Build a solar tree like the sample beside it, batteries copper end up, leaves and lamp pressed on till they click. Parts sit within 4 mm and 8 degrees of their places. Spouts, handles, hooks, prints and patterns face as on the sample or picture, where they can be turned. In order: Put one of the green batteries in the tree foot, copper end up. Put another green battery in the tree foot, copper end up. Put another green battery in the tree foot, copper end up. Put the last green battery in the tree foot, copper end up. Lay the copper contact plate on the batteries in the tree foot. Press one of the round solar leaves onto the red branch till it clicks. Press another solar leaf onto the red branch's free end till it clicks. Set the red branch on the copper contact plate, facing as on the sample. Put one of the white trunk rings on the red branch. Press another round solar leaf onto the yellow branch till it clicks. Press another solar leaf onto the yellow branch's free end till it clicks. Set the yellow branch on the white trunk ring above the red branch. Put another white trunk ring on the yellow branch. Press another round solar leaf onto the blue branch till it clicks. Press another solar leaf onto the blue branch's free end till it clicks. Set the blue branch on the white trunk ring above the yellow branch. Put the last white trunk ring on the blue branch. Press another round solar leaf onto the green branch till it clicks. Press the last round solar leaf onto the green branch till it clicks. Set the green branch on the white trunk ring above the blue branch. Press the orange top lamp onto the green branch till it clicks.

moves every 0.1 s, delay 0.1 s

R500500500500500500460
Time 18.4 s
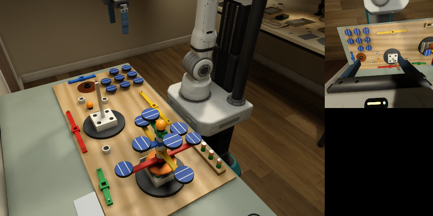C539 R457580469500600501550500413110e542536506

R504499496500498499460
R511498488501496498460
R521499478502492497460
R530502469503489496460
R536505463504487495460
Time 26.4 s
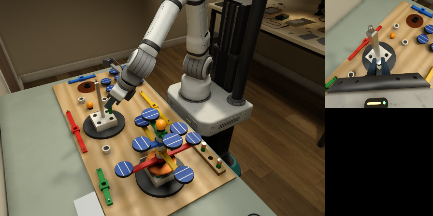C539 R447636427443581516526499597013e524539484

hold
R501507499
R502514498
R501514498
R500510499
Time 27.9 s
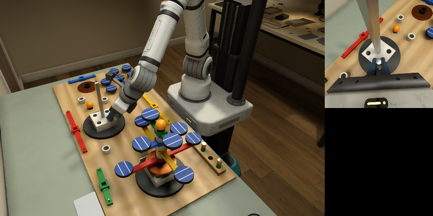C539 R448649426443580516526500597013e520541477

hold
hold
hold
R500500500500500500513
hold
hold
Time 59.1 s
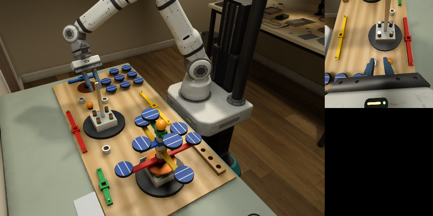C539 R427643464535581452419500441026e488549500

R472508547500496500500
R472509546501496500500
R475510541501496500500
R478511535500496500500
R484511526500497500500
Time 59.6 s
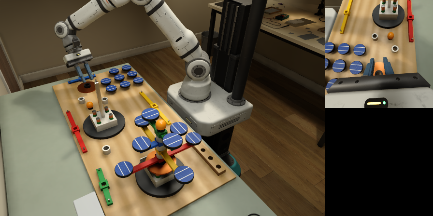C539 R413647487539580455424501436026e474558508

R489510518
R495506509501499501500
hold
R500500500
hold
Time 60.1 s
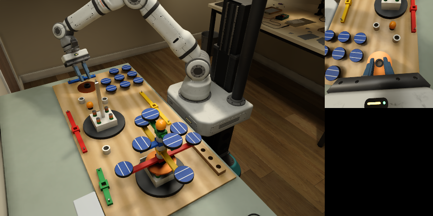C539 R410650492539581456425501434026e471561510

R500500500500500500516
hold
hold
hold
R500500500
R500505500
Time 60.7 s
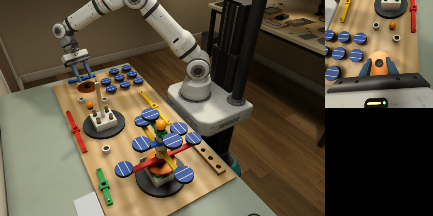C539 R410650492539581456425501434042e471561510

R501512500
R501516500
R500516500
R500512500
R500508500
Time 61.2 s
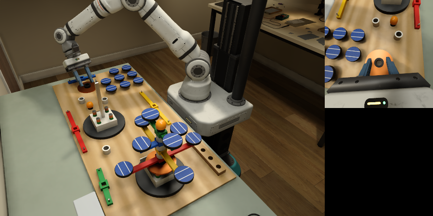C539 R410657491539581456425501434042e469563510

hold
R500501500
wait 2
R500500500500500500460
R500500500500500500460
R500500500500500500460
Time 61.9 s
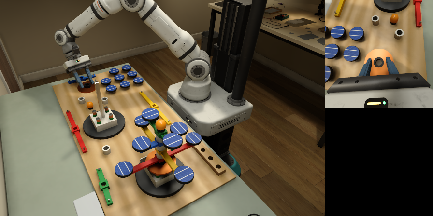C539 R410658491539581456425501434034e468564510

R500500500500500500466
hold
hold
R500496500
R500486499
R500475494
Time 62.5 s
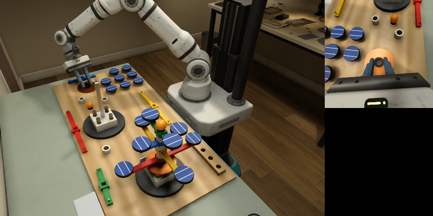C539 R410657491539581456425501434027e469563510

R500464485500499500500
R501458475
R502457467500499499500
R505459461499499499500
R507461458499499500500
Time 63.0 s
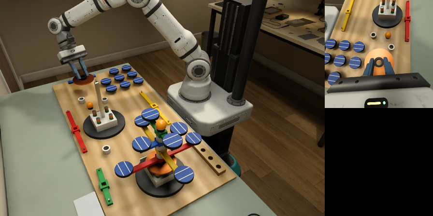C539 R411638480540581457426501433027e476557504

R510462457499499500500
R513464457500499500500
R515466457500499500500
R519467458
R522467458499499500500
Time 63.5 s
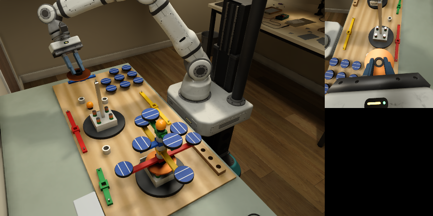C539 R417620458540581458427501432027e485551495

R525469459
R527471459
R531472461500499499500
R532475464500498500500
R531482469
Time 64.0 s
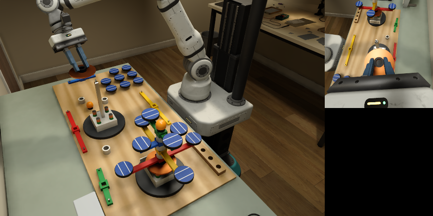C539 R430604437541581459428501430027e496546490

R528489476
R521498484499500499500
R513504490
hold
hold
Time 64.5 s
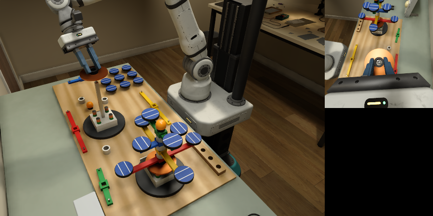C539 R441602427542581458429501430027e502543489

hold
hold
R500508500
R500515501
R500516501
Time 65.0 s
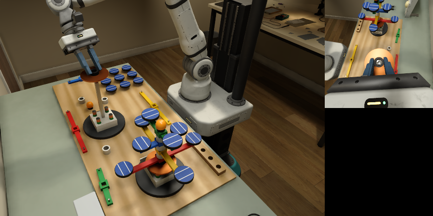C539 R441604427542581458429501430027e502544489

R500512501
R501510500
R500511500
R500515500
R500521500
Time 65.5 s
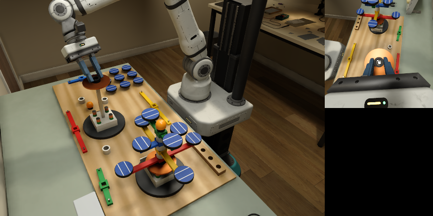C539 R441611427542581458429501430027e501544488

R500530500
R500538500
R500540500
R500537500
R500532500501500501500
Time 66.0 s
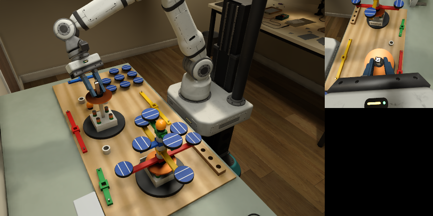C539 R442628427542581458429501430027e496546486

R500528500
R500523500
R500519501
R500514501
R500509500
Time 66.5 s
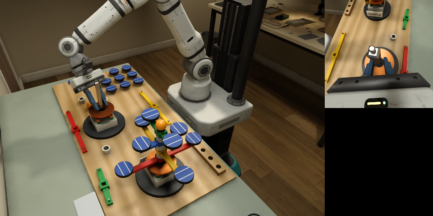C539 R442641427542581459429501430027e493549484

R500505500
hold
hold
hold
hold
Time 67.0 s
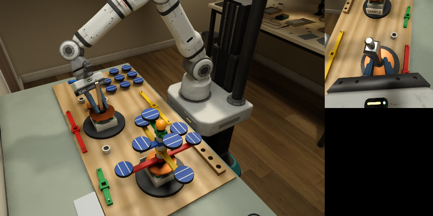C539 R442642427541581459429501430027e492549484

R500500500
hold
hold
hold
R500500500500500500535
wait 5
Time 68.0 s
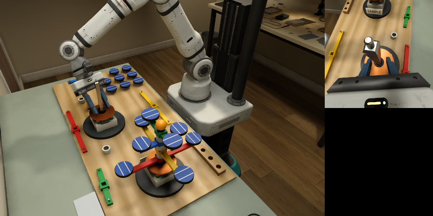C539 R442642427542581459429501430051e492549484

hold
hold
R500497501
R498490505501499501500
R495486514502496503500
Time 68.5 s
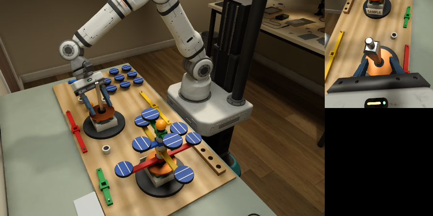C539 R441641428541582460429501429062e493548485

R491489531505493506500
R489496547508490508500
R489502556509489510500
R490507559509488511500
R491510560508488512500
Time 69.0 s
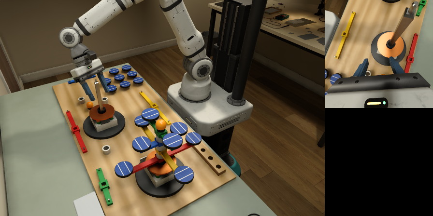C539 R436639451534591476442500419062e497545491

R492511560508488513500
R493512559508488513500
R493512558508488513500
R492514558507488513500
R493514555506488513500
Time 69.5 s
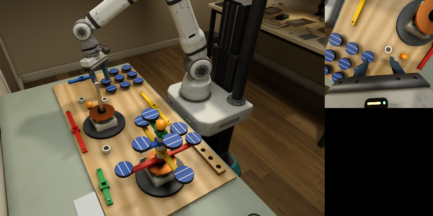C539 R432645481516598493460500408062e504542498

R494513549505489512500
R495512539504491510500
R496512528503494507500
R498509518502496505500
R499505509
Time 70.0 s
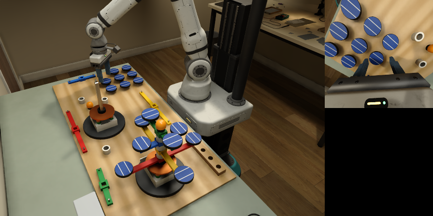C539 R430652499501600500473500404062e507540503

hold
hold
hold
R500506499
R500513499
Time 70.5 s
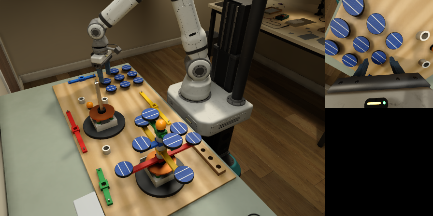C539 R430653500500600500474500403062e507541503

R500516499
R500514500
R501510500
R500507500
hold
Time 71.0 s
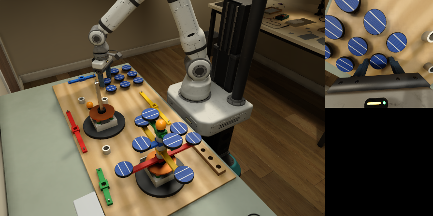C539 R430659499501600500474500403062e503542503

R500501500
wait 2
R500500500500500500460
R500500500500500500460
R500500500500500500460
R500500500500500500460
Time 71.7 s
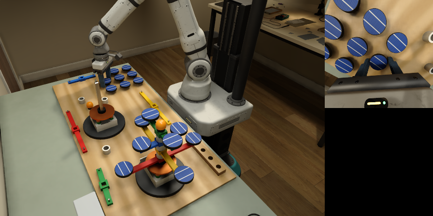C539 R430659500501600500474500403049e503542503

R500500500500500500490
R500500500500500500490
R500495499500500500490
R499486499
R495479490
R488478477
